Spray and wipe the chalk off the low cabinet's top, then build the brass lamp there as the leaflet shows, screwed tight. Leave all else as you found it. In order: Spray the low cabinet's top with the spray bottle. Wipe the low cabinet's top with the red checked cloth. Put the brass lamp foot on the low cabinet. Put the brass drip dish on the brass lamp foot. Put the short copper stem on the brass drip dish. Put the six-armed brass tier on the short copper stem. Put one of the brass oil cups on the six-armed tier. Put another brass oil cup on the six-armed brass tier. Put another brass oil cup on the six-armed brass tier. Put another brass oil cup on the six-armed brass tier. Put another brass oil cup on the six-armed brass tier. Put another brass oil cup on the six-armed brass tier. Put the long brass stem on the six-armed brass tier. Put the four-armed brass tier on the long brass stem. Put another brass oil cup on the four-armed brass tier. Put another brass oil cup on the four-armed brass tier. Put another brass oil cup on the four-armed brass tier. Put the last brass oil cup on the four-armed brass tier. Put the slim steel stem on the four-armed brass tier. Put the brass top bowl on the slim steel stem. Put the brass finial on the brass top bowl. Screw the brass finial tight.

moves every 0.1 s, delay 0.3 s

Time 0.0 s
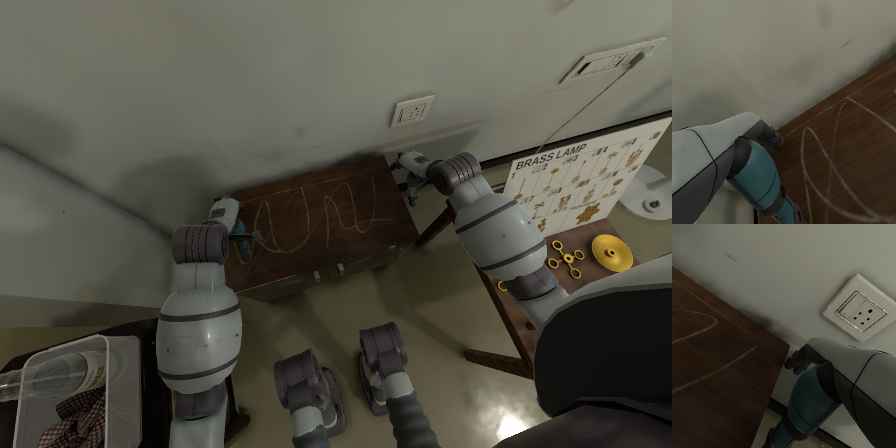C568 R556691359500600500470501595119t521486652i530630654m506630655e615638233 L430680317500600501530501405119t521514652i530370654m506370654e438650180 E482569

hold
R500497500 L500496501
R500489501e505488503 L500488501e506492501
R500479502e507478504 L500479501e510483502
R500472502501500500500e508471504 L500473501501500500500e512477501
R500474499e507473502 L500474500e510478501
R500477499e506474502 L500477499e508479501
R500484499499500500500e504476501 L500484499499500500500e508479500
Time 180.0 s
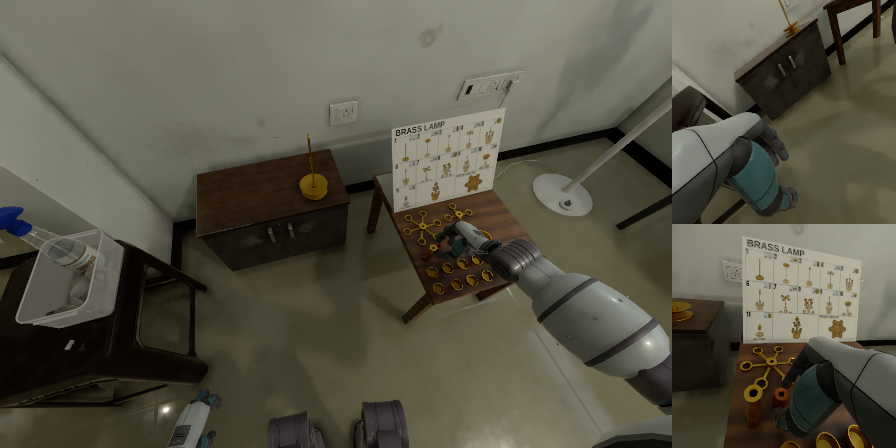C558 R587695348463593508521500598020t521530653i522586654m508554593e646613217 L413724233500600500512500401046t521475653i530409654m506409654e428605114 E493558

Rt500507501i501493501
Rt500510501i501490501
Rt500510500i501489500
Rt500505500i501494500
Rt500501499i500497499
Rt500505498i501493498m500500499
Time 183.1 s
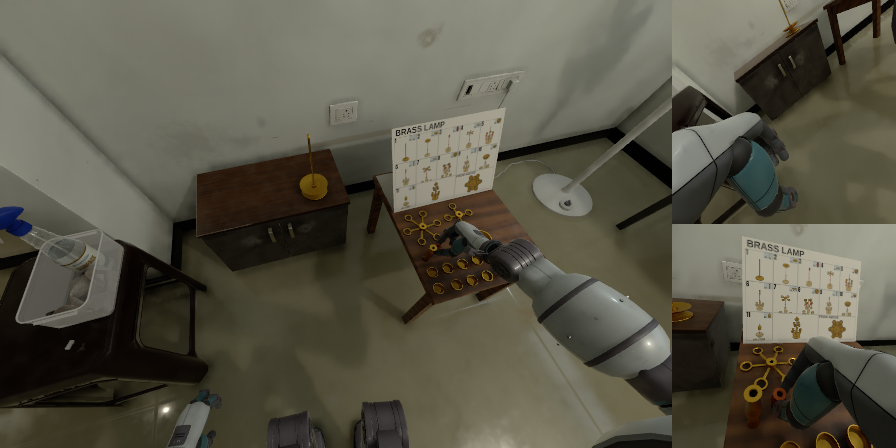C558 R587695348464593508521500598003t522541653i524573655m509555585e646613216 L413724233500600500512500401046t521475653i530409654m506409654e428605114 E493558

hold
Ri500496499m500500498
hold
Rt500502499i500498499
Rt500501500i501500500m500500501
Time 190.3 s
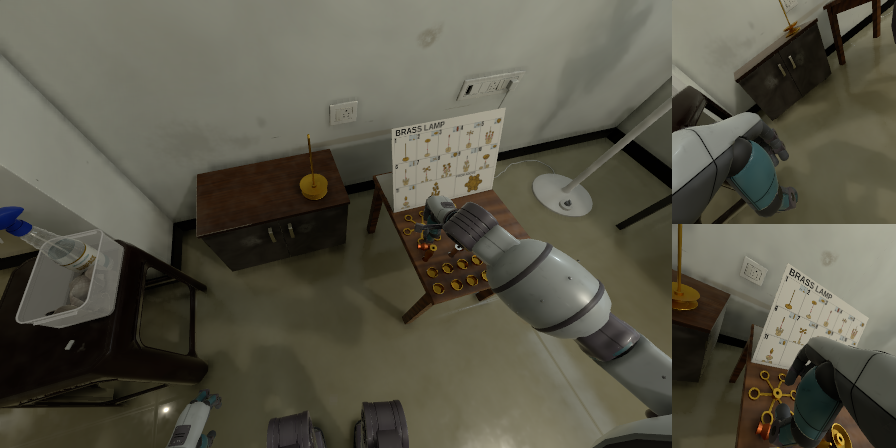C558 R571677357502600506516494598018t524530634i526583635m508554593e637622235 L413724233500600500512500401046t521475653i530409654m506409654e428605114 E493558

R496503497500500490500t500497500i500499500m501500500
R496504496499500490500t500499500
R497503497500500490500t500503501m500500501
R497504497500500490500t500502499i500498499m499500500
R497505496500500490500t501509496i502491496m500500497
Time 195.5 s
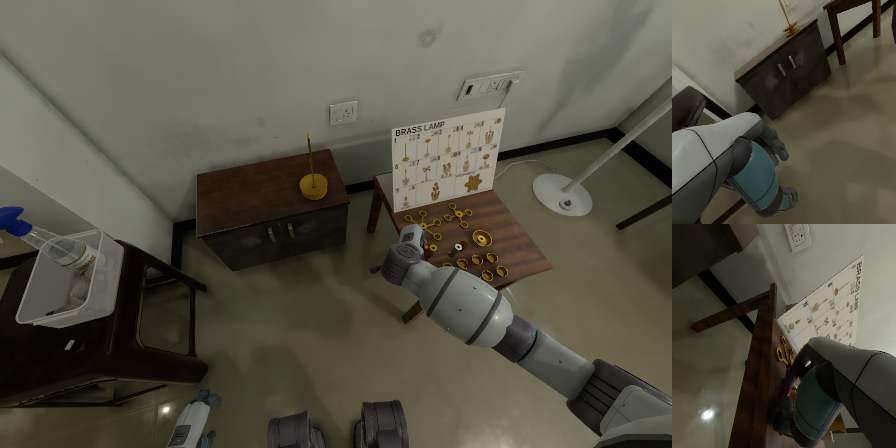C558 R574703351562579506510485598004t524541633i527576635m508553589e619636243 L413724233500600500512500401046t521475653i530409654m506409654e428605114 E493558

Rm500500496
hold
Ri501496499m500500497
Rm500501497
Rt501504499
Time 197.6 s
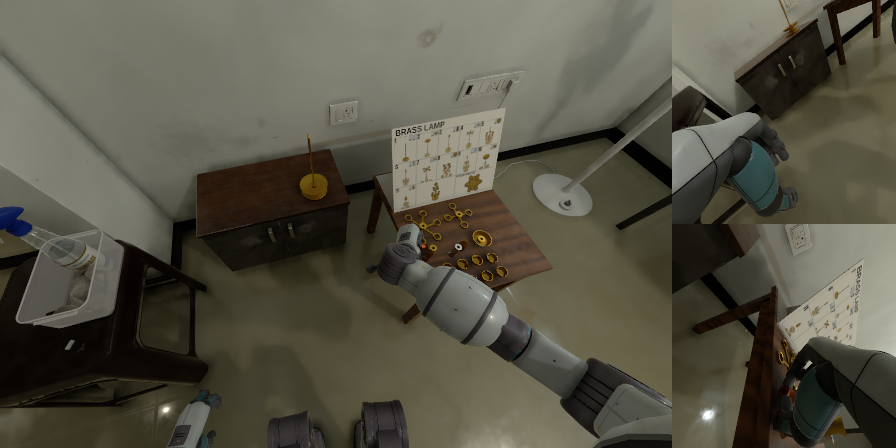C558 R571703351562579506510485598005t524541633i527575635m508556578e617637244 L413724233500600500512500401046t521475653i530409654m506409654e428605114 E493558

Rt500499500i500501500
Rt500499500i500501500
Rt500497500i500502500
Rt500498500
Rm500499503
Ri499501500m500499507
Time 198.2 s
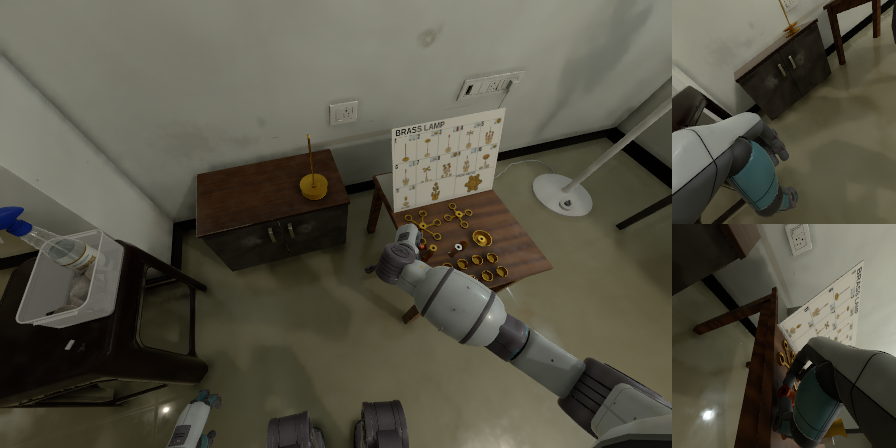C558 R571703351562579506510485598008t524539633i527578635m508556578e616637244 L413724233500600500512500401046t521475653i530409654m506409654e428605114 E493558

Rm500501509
Rm500500508
Rm500500507
Rm500499505
Rm500500504
hold
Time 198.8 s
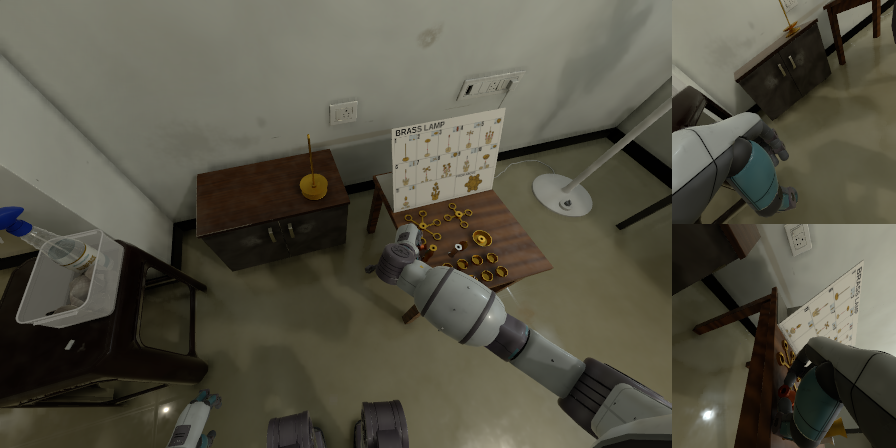C558 R571703351562578506510485598010t524537633i526579636m508555587e616637244 L413724233500600500512500401046t521475653i530409654m506409654e428605114 E493558

R501500500
R502500500
R503501500
R504501500
hold
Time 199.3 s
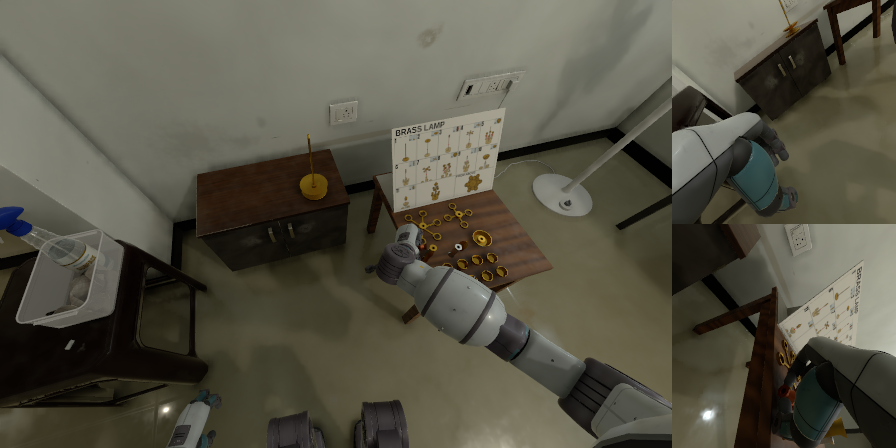C558 R571703351562578506510485598010t524537633i526579636m508555593e616637244 L413724233500600500512500401046t521475653i530409654m506409654e428605114 E493558

hold
hold
Rt500503500i500496500
Rt500505500i501495500
Ri501495500
Rt500501499i500498498
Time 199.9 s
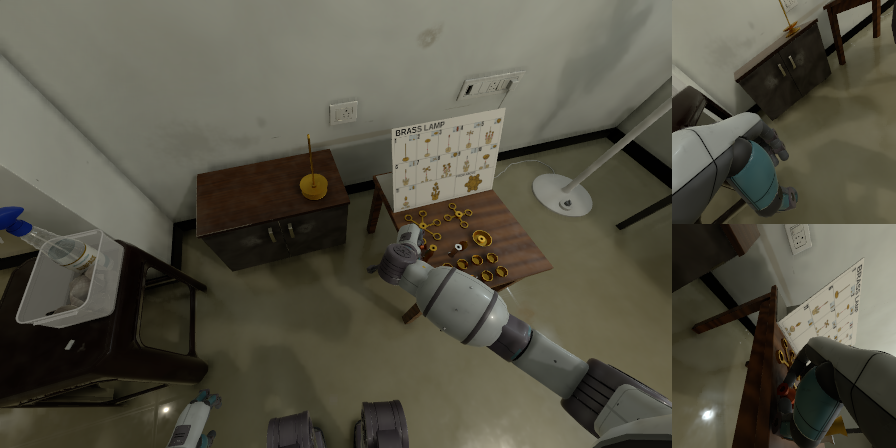C558 R572703351562578506510485598010t524537633i526579636m508555593e617637243 L413724233500600500512500401046t521475653i530409654m506409654e428605114 E493558

Rt501504497i501495496m500500497
Rt501507496i501492495m500499496
Rt501508496
Rt501509497m500500496
Rm500500496
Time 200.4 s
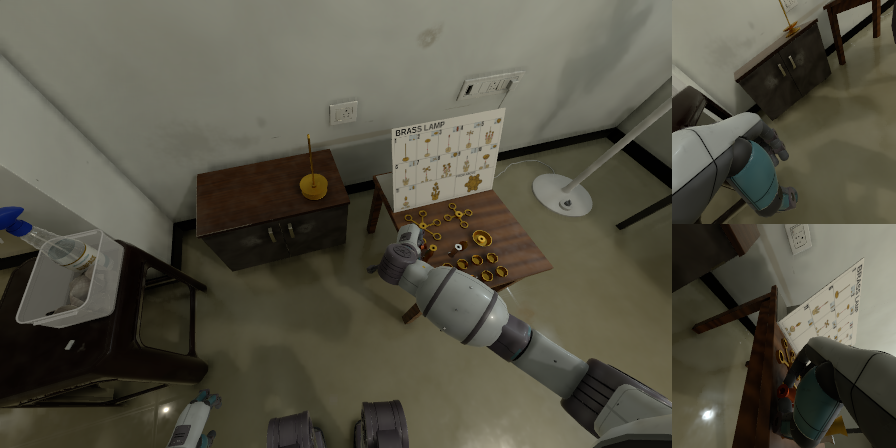C558 R572703351562578506510485598008t524538633i526577635m508555591e617637243 L413724233500600500512500401046t521475653i530409654m506409654e428605114 E493558

Rm500500496
Rm500500496
hold
Rt501509496m500500496
hold
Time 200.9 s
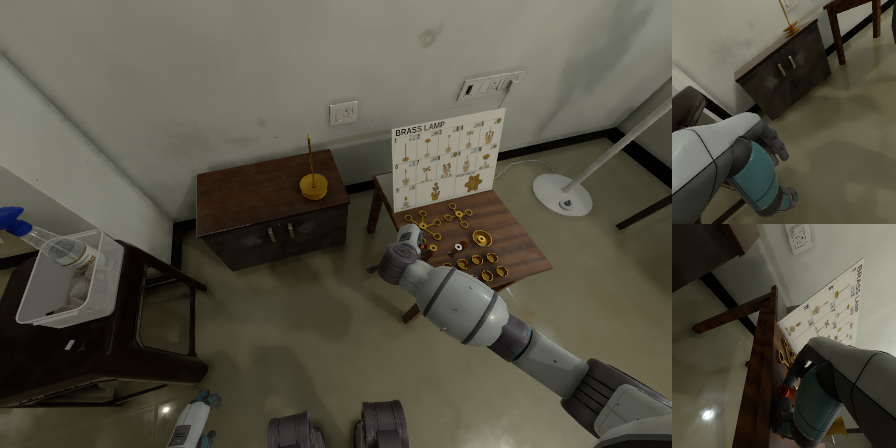C558 R572703351562578506510485598007t524538633i526577635m509554585e617637243 L413724233500600500512500401046t521475653i530409654m506409654e428605114 E493558

Rm500501497
hold
hold
Rm500501499
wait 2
Rt501505498i501496498
Rt500500501i500499500
Rt500499500i500501500
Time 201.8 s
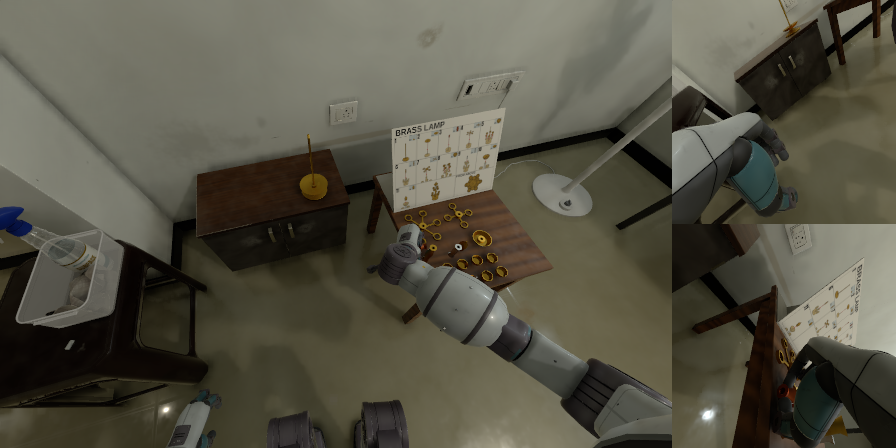C558 R572703351562578506510485598008t524538633i526577635m509556579e617637243 L413724233500600500512500401046t521475653i530409654m506409654e428605114 E493558

hold
Rt500498500i500502500
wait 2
Rt500499500
R500500500500499502500
R500500500499498505500
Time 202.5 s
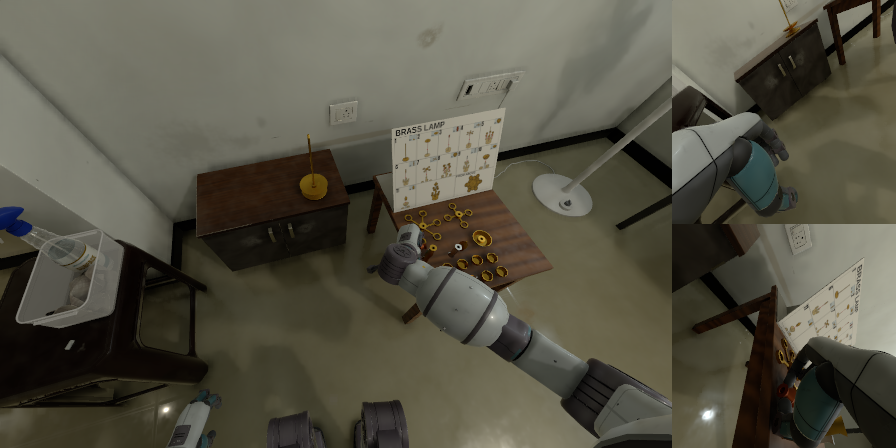C558 R572703351562578506510485598011t524537634i526579635m509556579e617637243 L413724233500600500512500401046t521475653i530409654m506409654e428605114 E493558

R500500499498497508500
R500500499497495511500m500499502e519488497
R501499500496494513500
R501499500496493514500
R500498500497494513500i500501500m500499504
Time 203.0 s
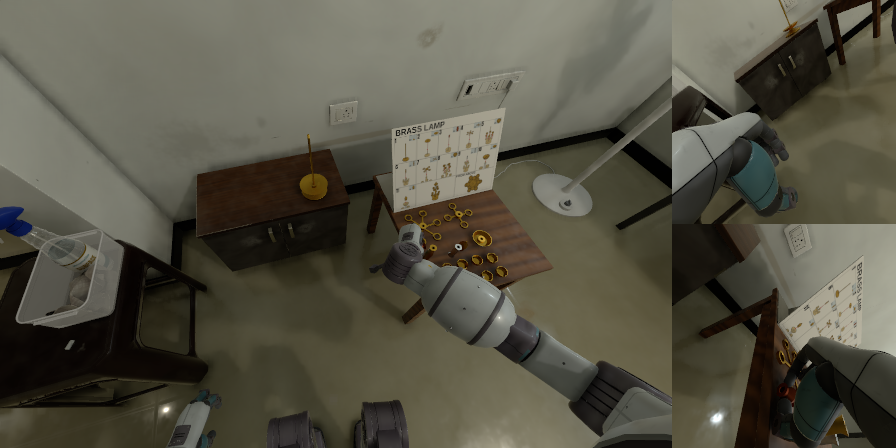C558 R571703351555583506508487599012t524536633i526580636m509556579e619636242 L413724233500600500512500401046t521475653i530409654m506409654e428605114 E493558

R500499499497494512500m500500507
R500499500497495510500m500499509
R501499500498497508500m500500507
R500500500499498505500m500500505
hold
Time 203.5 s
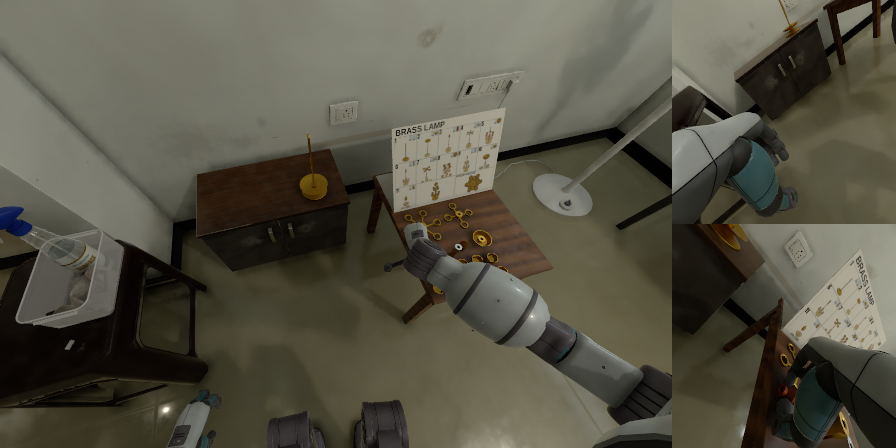C558 R571703351536593506499494600012t524536634i526580636m509554586e630628240 L413724233500600500512500401046t521475653i530409654m506409654e428605114 E493558

hold
R500500500m500500501
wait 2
R499500500
R498499500t500501500i500498500
Rt500505500i500495500
R499500500i500495500
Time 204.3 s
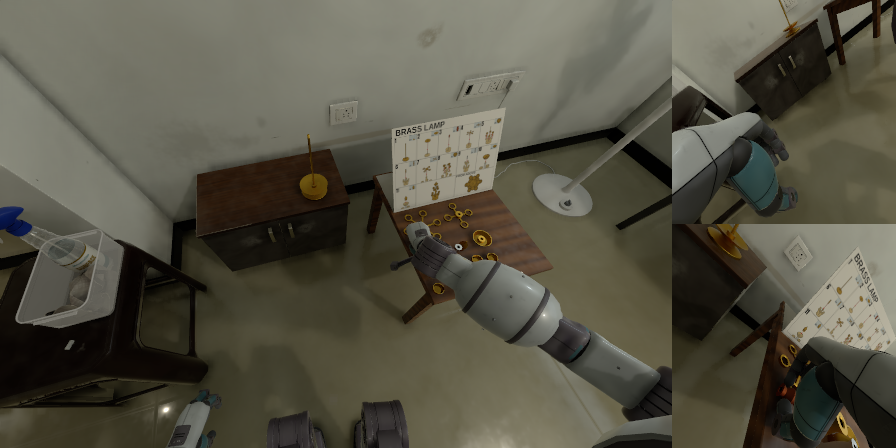C558 R570703351530595506497495600012t524536634i526580636m508554593e633626240 L413724233500600500512500401046t521475653i530409654m506409654e428605114 E493558

Ri501495500
Rt500502500i501495500
Rt500499499i500498499
Rt500501498i500497498m500500497
R500500500t501503497m500499496
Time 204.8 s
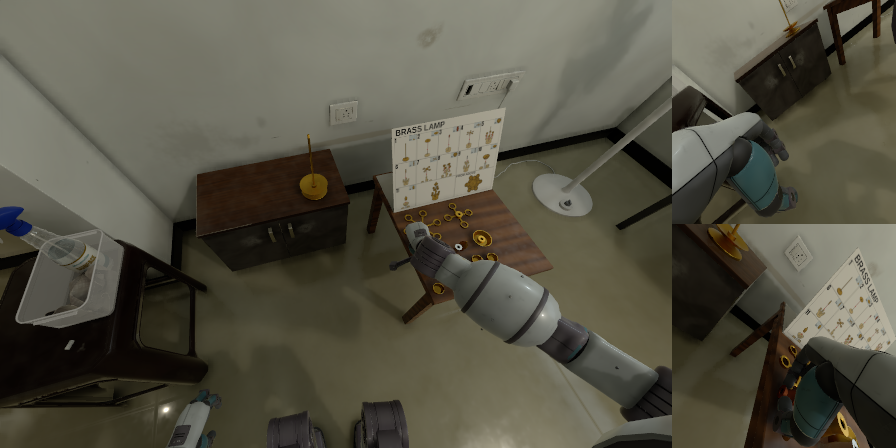C558 R570703351530595506497495600005t524540634i527576636m509554593e633626240 L413724233500600500512500401046t521475653i530409654m506409654e428605114 E493558

Rt501502498
Rt501504499i501496499m500500496
Rt500504499m500500496
Rm500500496
Rt500505499m500500496
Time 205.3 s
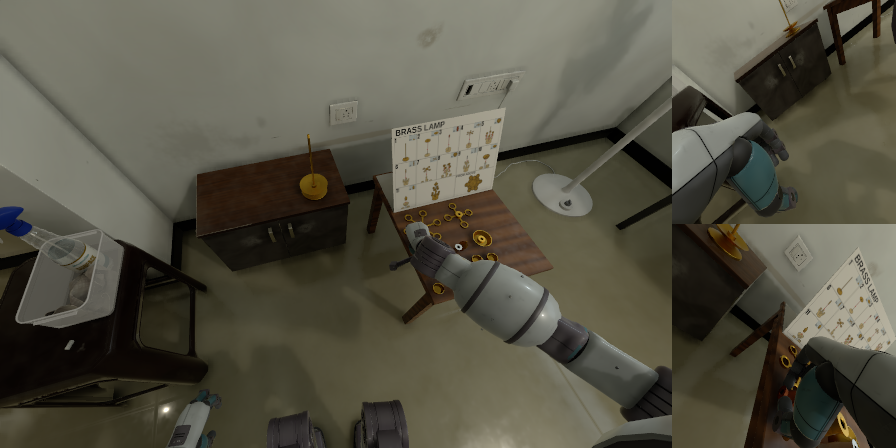C558 R570703351530595506497495600005t525539632i527574635m509553589e633626240 L413724233500600500512500401046t521475653i530409654m506409654e428605114 E493558

hold
Ri500496498m500500496
hold
Rm500501497
hold
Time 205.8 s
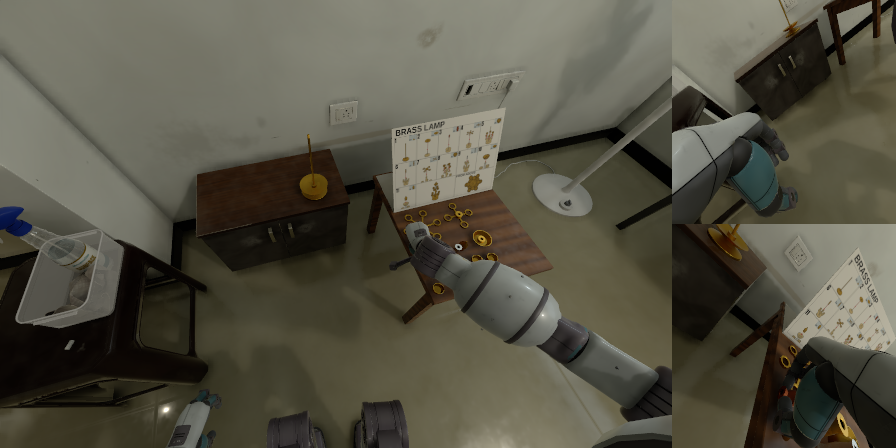C558 R570703351530595506497495600004t524540633i527574636m509554583e633626240 L413724233500600500512500401046t521475653i530409654m506409654e428605114 E493558

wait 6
R500499500
R500497500
R500495500
R500494500
R500492500
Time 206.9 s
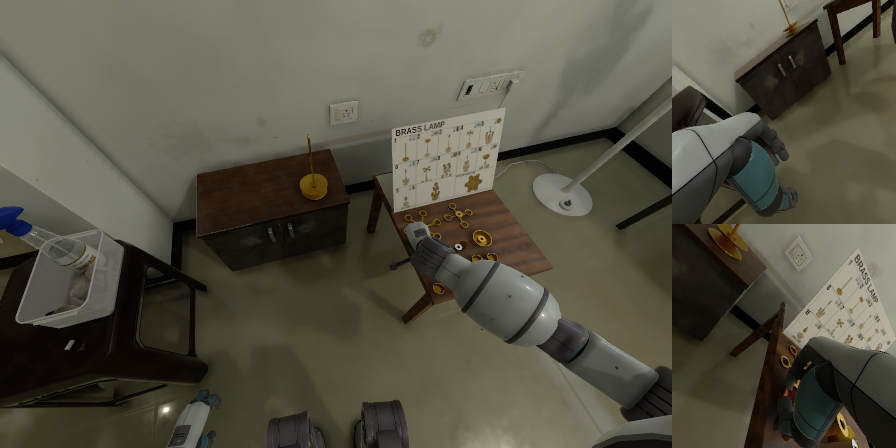C558 R570703351530595506497495600005t524540634i527574636m509555580e633626240 L413724233500600500512500401046t521475653i530409654m506409654e428605114 E493558

R500492500
R500494500i501495498m500501500
Rt501506498i501494497m500501499
Rt501506497
Rt501507497i501493496
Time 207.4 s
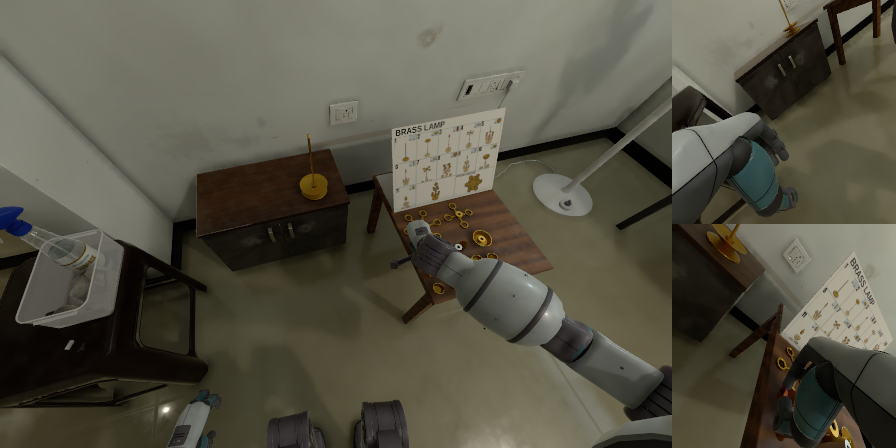C558 R570700351530595506497495600005t524540634i527574636m509555580e633625240 L413724233500600500512500401046t521475653i530409654m506409654e428605114 E493558

Rt501508496i502492496
Rt501509496
Ri502491496
R498495500e502497503
R495486500e503496505
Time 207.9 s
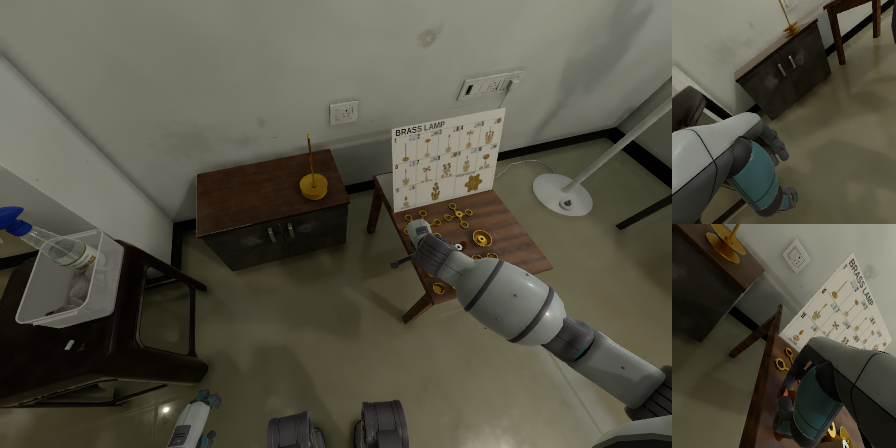C558 R570699351530595506497495600005t524540633i527574636m509556579e634625240 L413724233500600500512500401046t521475653i530409654m506409654e428605114 E493558

R489475502500500502500
R481466505500501505500
R476463512500501510500
R474466519499501515500
R475471525499501519500e498498515
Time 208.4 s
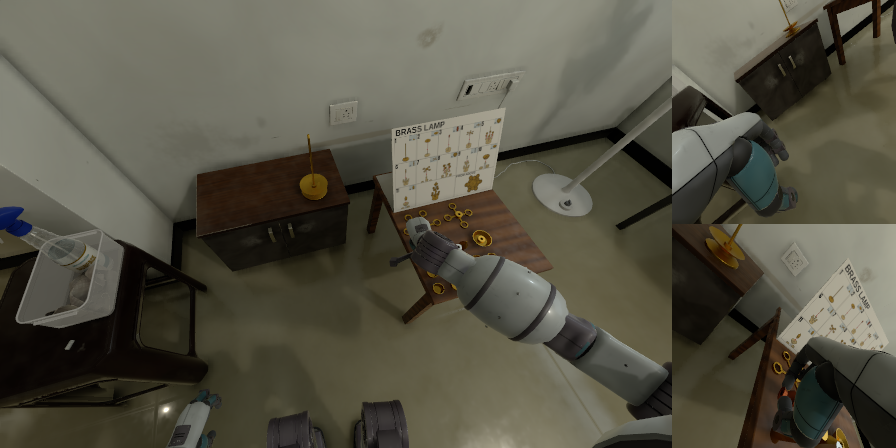C558 R568694351529595506497495600004t524540633i527573636m509556579e634624241 L413724233500600500512500401046t521475653i530409654m506409654e428605114 E493558

R476475527500501521500
R477477527500501521500
R477477526500501521500
R477477527500501521500
R477478527500501521500
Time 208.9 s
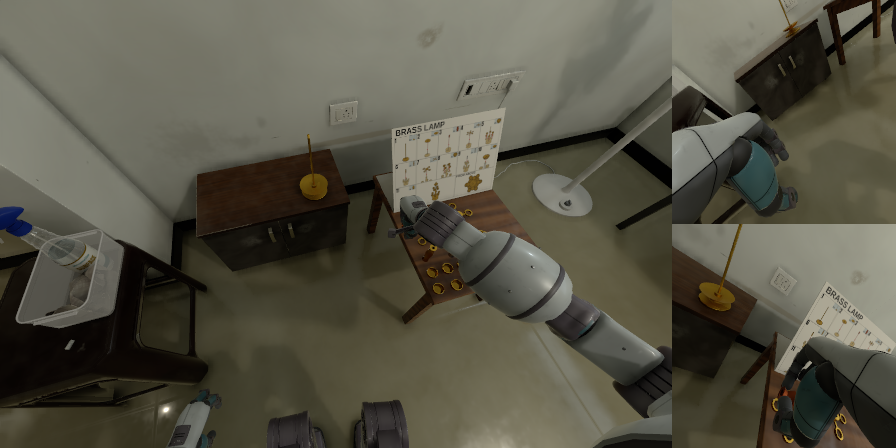C558 R555679360505600505501495600004t524540633i527573636m509556579e632624248 L413724233500600500512500401046t521475653i530409654m506409654e428605114 E493558

R477479527500501521500
R477479527500501521500
R478481526500501521500
R477482527500501521500e488505512
R477483527501501521500
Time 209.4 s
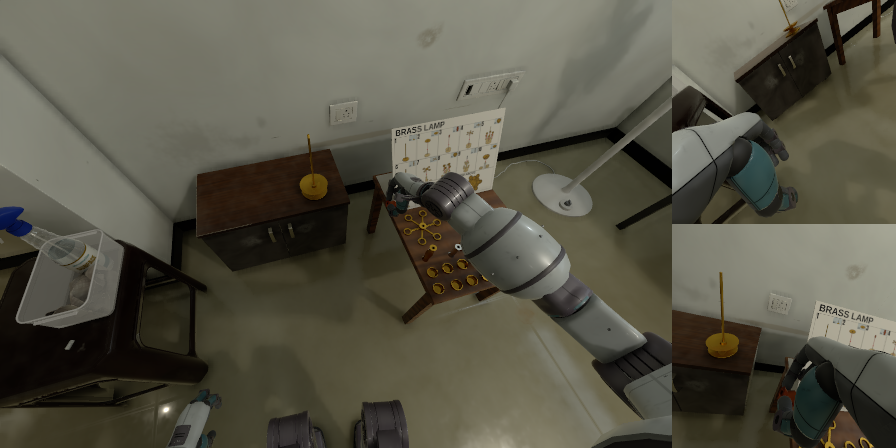C558 R541668374470595505504496600004t524540633i527573636m509556579e628626254 L413724233500600500512500401046t521475653i530409654m506409654e428605114 E493558

R477484527501501521500
R476485526500501521500
R476486526500501521500
R476486526500501521500
R476488526500502520500
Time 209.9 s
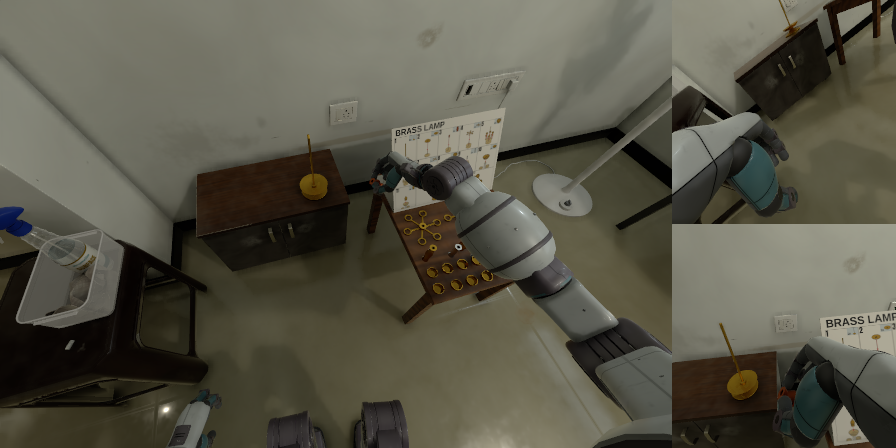C558 R528658387439579506507498600004t524540633i527573636m509556579e621629260 L413724233500600500512500401046t521475653i530409654m506409654e428605114 E493558

R476487527500502520500
R475489526500502520500
R474489526500501521500
R472490526500501520500
R467490526500502520500
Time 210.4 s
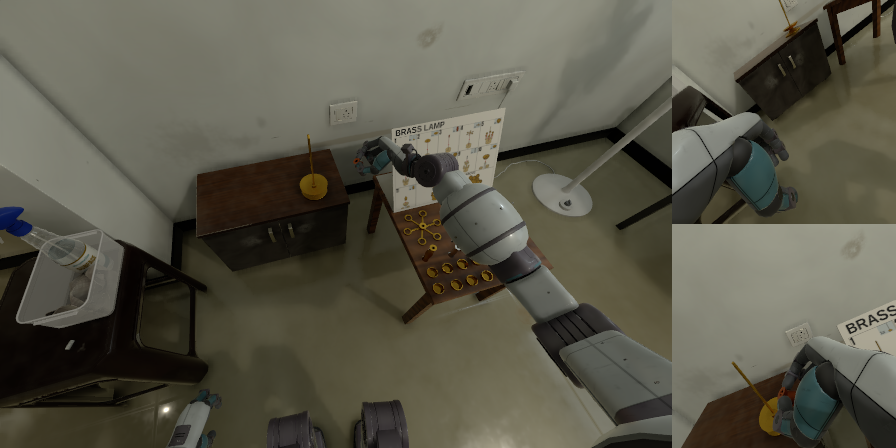C558 R515650401415553507509501600004t524540633i527573636m509556579e610633268 L413724233500600500512500401046t521475653i530409654m506409654e428605114 E493558

R459493524500502518500
R458497519500501514500
R464500512
R478501505500501503500
R490500501
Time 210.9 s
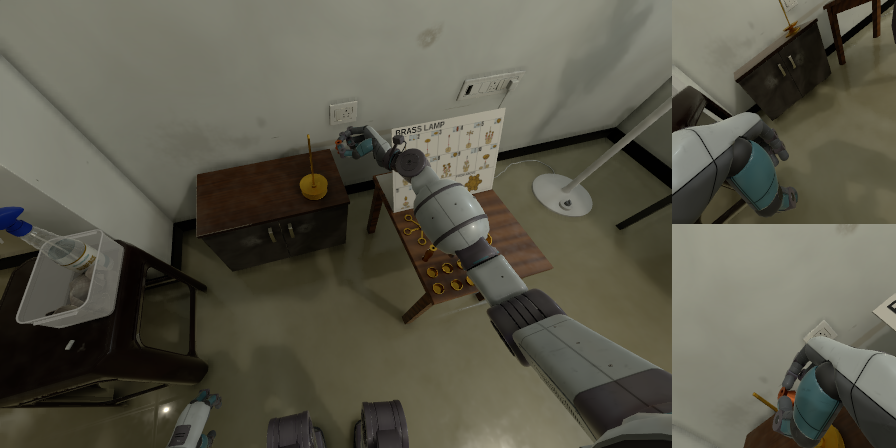C558 R499644414403521508509505599004t524540633i527573636m509556579e591637277 L413724233500600500512500401046t521475653i530409654m506409654e428605114 E493558

hold
hold
hold
R499493500500500501500
R498484500500500502500
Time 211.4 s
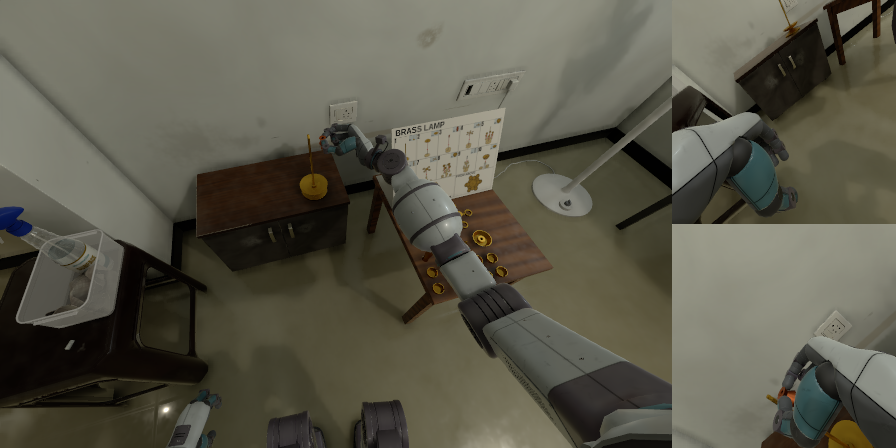C558 R489643417401514509510505599004t524540633i527573636m509556579e580639280 L413724233500600500512500401046t521475653i530409654m506409654e428605114 E493558

R497472501501500504500t502509496i501492496
R495468501500500505500
R487472503500500505500
R480482505500500503500e491497510
R475492506e486498511
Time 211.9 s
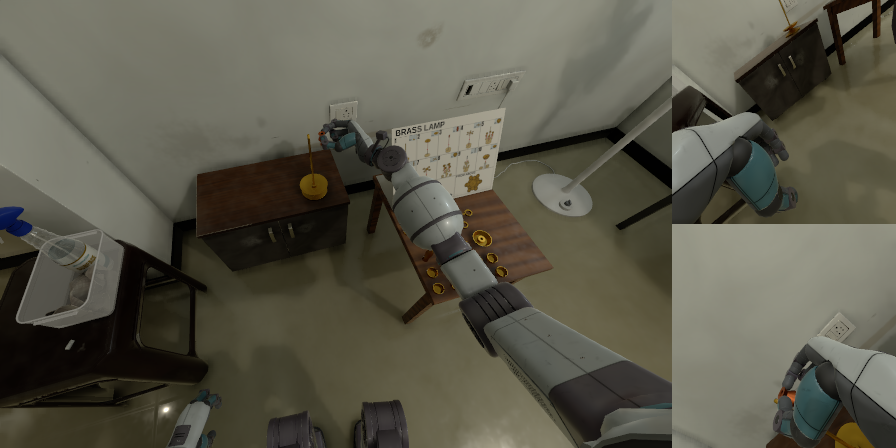C558 R488638417401511509510505599004t524540633i527573636m509556579e581639280 L413724233500600500512500401046t521475653i530409654m506409654e428605114 E493558

R478499506e486498509
R485506504e487500504
R492507502e492501501
R498507501e497501499
R500503500
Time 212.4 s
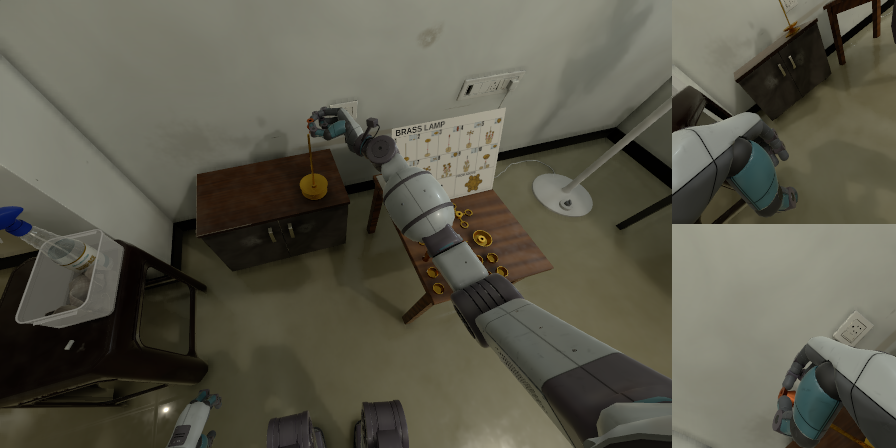C558 R479629419401507509509506599004t525540633i527573636m509556579e576637284 L414724233500600500512500401046t521475653i530409654m506409654e428605114 E493558

hold
hold
hold
R499500500
R498500501
R497501501
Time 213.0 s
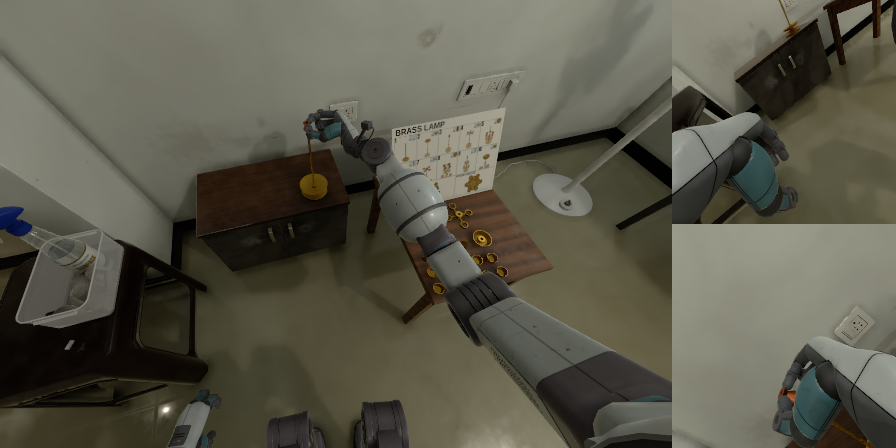C558 R477632420401507509509506599004t525540633i527573636m509556579e574638285 L413724233500600500512500401046t521475653i530409654m506409654e428605114 E493558

R498502501
R499504500
R500505500
R501505500
R501505500
R501506500
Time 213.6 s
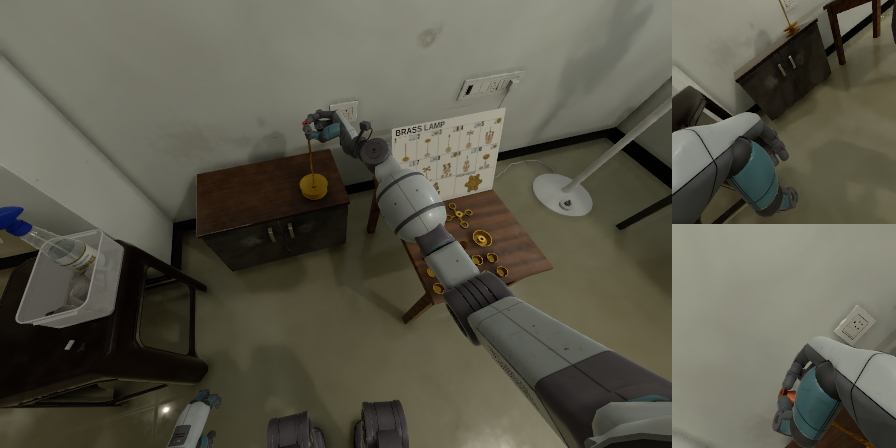C558 R476632420401507509509505599004t525540633i527573636m509556579e573638285 L413724233500600500512500401046t521475653i530409654m506409654e428605114 E493558

R501506499
R502506499
R502506500
R501506500
hold
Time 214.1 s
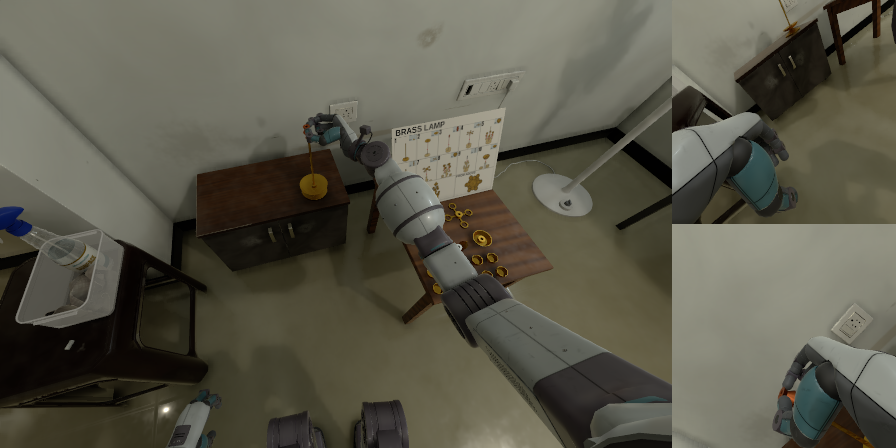C558 R477635420401507509509506599004t525540633i527573636m509556579e572638284 L413724233500600500512500401046t521475653i530409654m506409654e428605114 E493558

hold
hold
R500508500
R500518500
R500529500
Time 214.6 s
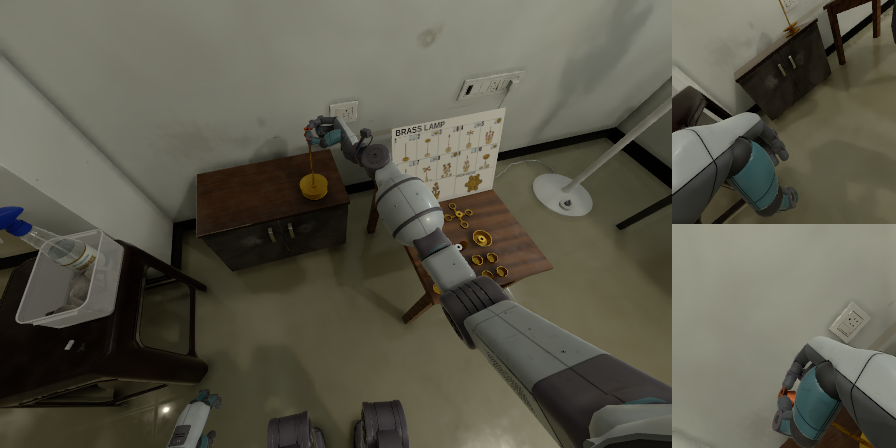C558 R477637420401507509509505599004t525540633i527573636m509556579e571639284 L413724233500600500512500401046t521475653i530409654m506409654e428605114 E493558

R500533500
R500541500
R500545500
R500548500
R500548500
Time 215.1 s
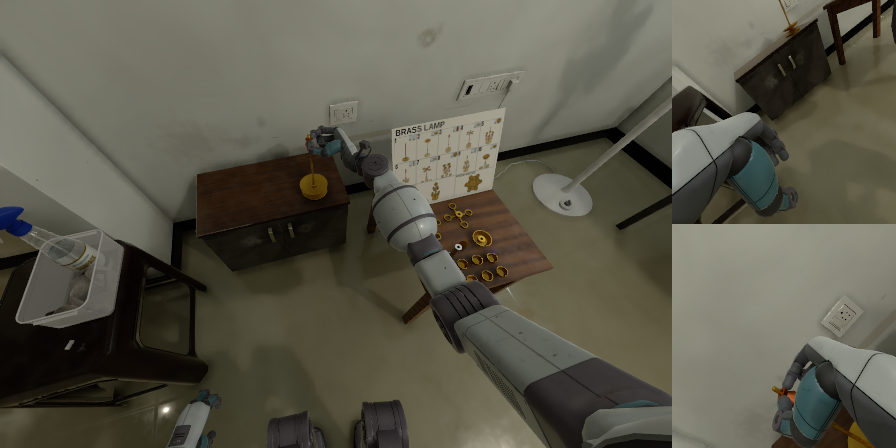C558 R477649420401507509509505599004t525540633i527573636m509556579e566641282 L413724233500600500512500401046t521475653i530409654m506409654e428605114 E493558

R499549501
R500548501
R500546501
R500541501
R500531501
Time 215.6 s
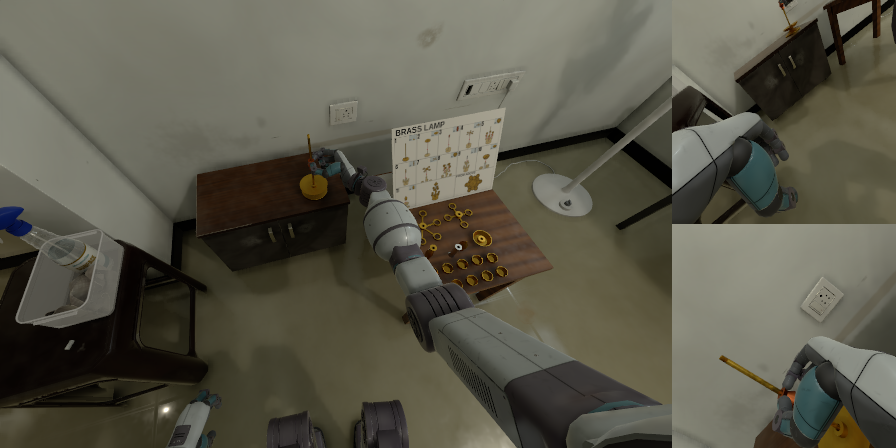C558 R477673420401506509509505599004t525540633i527573636m509556579e553641282 L413724233500600500512500401046t521475653i530409654m506409654e428605114 E493558

R500521501
R500514501
R500511501
R500507501
hold
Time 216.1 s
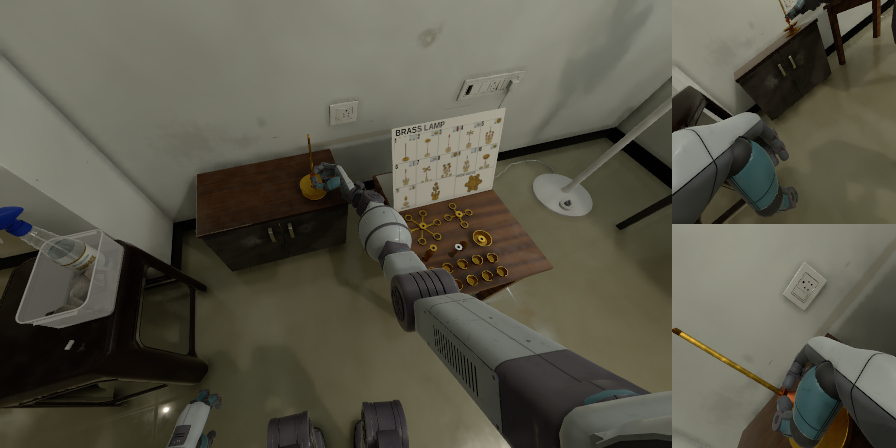C558 R477689420401506509509505599004t525540633i527573636m509556579e544636289 L413724233500600500512500401046t521475653i530409654m506409654e428605114 E493558

hold
hold
R500500501500500500500t501505498i501496498
Rt501500500i500499500
Rt500499500i500501500
hold
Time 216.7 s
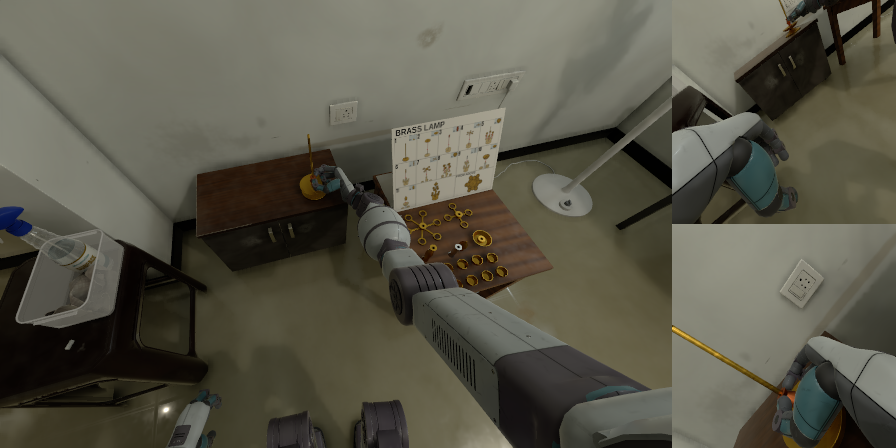C558 R477691420401506509509505599004t525540633i527572635m509556579e543634292 L413724233500600500512500401046t521475653i530409654m506409654e428605114 E493558

Rt500499500i500502500
Rt500499500i500502500
Rt500494500i499505500m500500501
Rt500491501i499509500m500499506
Rt499491500i498510500m500498509
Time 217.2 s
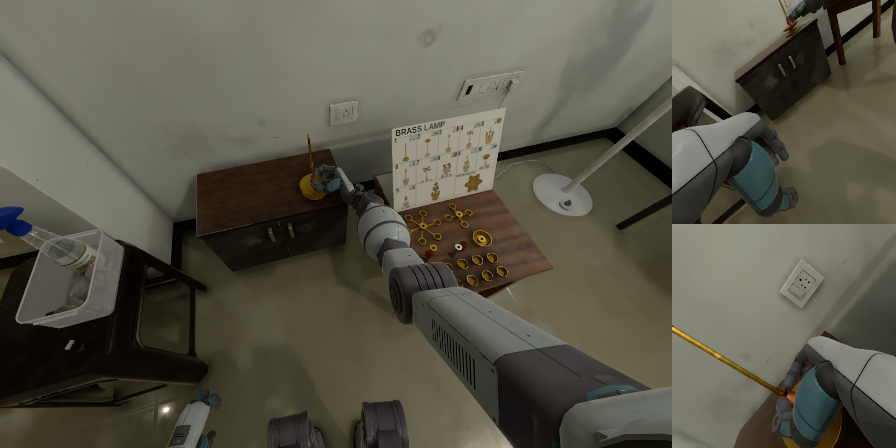C558 R477691420401506509509505599007t525538634i527574636m509556579e543634292 L413724233500600500512500401046t521475653i530409654m506409654e428605114 E493558

Rt499496500m500498509
Rt499500499m500500507
Rm500501505
R505499499
R513497498t500501500m500500502
